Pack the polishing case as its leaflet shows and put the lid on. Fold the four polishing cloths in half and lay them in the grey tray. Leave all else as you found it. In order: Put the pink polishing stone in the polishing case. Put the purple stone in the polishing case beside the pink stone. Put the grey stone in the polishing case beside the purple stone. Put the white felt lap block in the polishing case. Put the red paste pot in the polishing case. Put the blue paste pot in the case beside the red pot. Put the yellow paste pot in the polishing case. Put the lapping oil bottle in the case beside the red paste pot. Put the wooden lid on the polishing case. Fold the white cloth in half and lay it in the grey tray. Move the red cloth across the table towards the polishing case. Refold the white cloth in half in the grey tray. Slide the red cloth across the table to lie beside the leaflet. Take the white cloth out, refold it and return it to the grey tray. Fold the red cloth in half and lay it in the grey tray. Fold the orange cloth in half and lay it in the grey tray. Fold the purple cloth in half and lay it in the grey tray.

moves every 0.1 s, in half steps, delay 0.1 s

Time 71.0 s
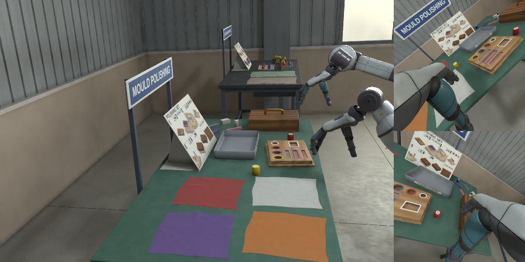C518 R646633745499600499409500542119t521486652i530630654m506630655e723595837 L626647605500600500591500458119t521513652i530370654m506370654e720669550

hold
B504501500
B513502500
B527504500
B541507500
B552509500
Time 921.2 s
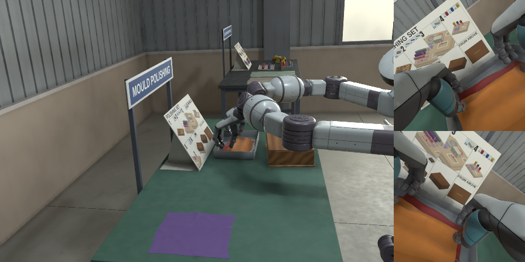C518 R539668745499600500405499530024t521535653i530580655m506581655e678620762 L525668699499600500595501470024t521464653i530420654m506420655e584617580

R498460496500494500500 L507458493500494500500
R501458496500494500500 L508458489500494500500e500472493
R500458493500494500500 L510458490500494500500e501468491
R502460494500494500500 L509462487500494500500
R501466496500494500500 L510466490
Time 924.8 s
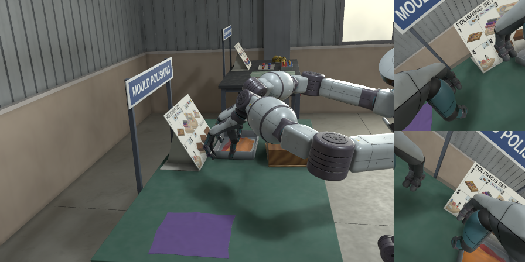C518 R525649662499600500402499522049t521524653i530593655m506593655e638607736 L515648614499600500598501479049t521476653i530407654m506407655e588610505

R478502413e450498443 L478502413
R486502444e467496460 L487502442
Le508500486
R502502501 L502502501
R501504506
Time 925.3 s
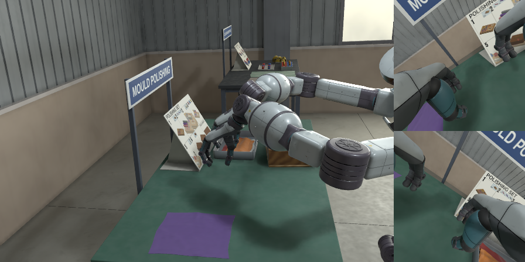C518 R522649647500600500402499521049t521524653i530593655m506593655e629606725 L512649599499600501598501479049t521476653i530407654m506407655e593610493

hold
hold
hold
R501500496 L501500498
L501500498
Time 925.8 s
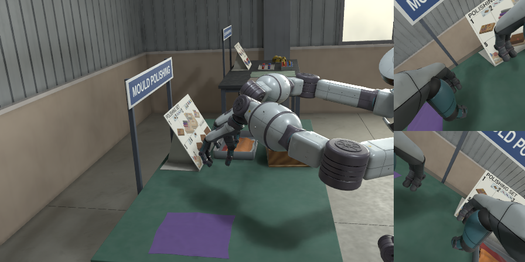C518 R522649647499600500402499521049t521524653i530593655m506593655e629607725 L512649600499600500598501479049t521476653i530407654m506407655e593611493

hold
hold
hold
R491500464e483492476 L491502464
R482502429e462490446 L480502427
R474504401e452492430 L473504398
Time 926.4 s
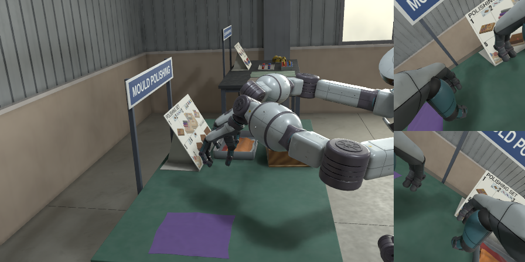C518 R521649646499600500402499521049t521524653i530593655m506593655e628606724 L511649598499600500598501479049t521476653i530407654m506407655e593611492

R473502398502498501500e454496429 L475504397501498498500
R476504405e453498423 L477506404
R475502410e460498425 L475502410
R474506411e460498421 L475504410
R473508406e462498418 L475508407
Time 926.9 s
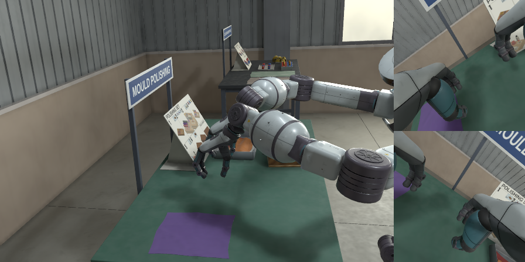C518 R515650621500600500402499520049t521524653i530593655m506593655e616605705 L505650574500600500598501479049t521476653i530407654m506407655e601614478

R470512406 L473512406
R469512408 L469514405
R470518411 L468518409500498500500e527506468
R467520411 L469518412
R467522411e478506406 L469518412
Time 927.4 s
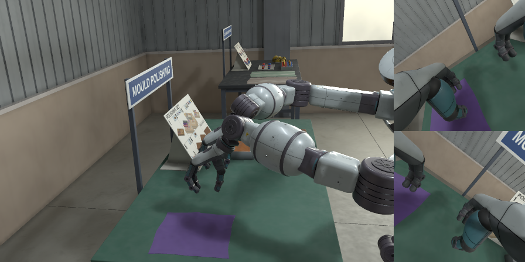C518 R508652598500600500402500520049t521524653i530593655m506593655e607606684 L498653551500600500598500480049t521476653i530407654m506407655e608616469

R467522411499498502500 L469522412
R467518411 L467520408
R467520411 L468520409
R467520411 L469520412
R467522411e499512387 L469522412499498502500e509504487
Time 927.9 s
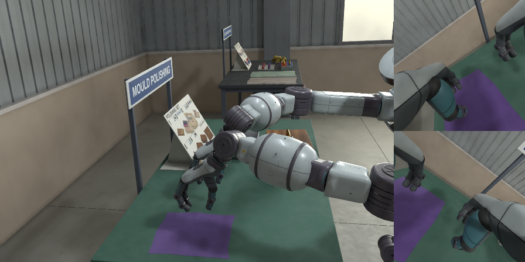C518 R499658576500600500402500519049t521524653i530593655m506593655e603610659 L490658529500600501598500480049t521476653i530407654m506407655e613619464

R470524421502498501500e504508393 L471524419
R473526430 L475528431
R481534447 L481534450
R486544464 L487544466
R489546480 L492544480
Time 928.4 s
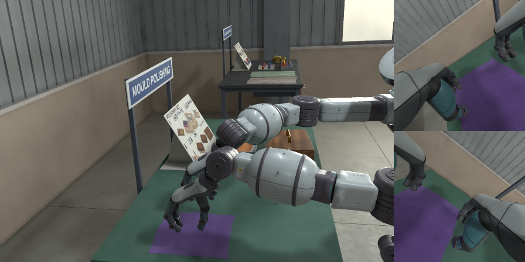C518 R493664557501600500402501518049t521524653i530593655m506593655e603614632 L484664510500600500598500481049t521476653i530407654m506407655e615621462

R494540491 L497540490
R498530496499500502500 L500530497
R500522500 L500522500
R500512500
hold
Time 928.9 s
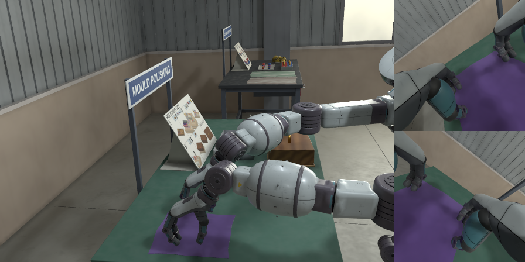C518 R491673554500600500402500518049t521524653i530593655m506593655e604619628 L482673507499600500598501481049t521476653i530407654m506407655e615625462

L500500500
hold
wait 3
R499500504 L500500503
hold
hold
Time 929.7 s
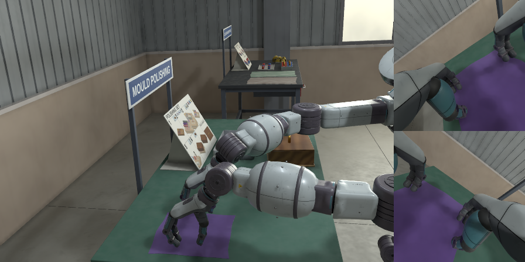C518 R491674555500600500402500518049t521524653i530593655m506593655e604620629 L483674507499600500598501481049t521476653i530407654m506407655e615625462

hold
L500500500
hold
R500502500 L500502500
R500508500 L500506500
R500512500 L500512500
R500518497 L500518500
